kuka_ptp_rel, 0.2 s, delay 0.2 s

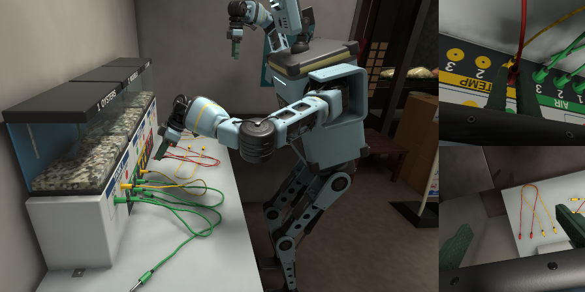R joints 23 126 34 119 -40 98 -136, 295 -316 401, 0 0 -100, 0 100 0, 110. L joints 95 37 -76 94 51 -82 63, 623 206 106, 49 7 -87, -13 99 1, 12. Torso joints 457. Base. Camera 479 1061 545, -8 -90 -42, -100 7 3

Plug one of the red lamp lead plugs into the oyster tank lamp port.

R: PTP_REL {A1 0.41, A2 0.05, A3 0.19, A4 -0.17, A5 0.22, A6 0.30, A7 0.03}
L: PTP_REL {A1 1.84, A2 5.44, A3 1.26, A4 -0.10, A5 4.35, A6 1.35, A7 -6.67}
L: GRIP(0.0)
SET_torso({t1 -1.7})
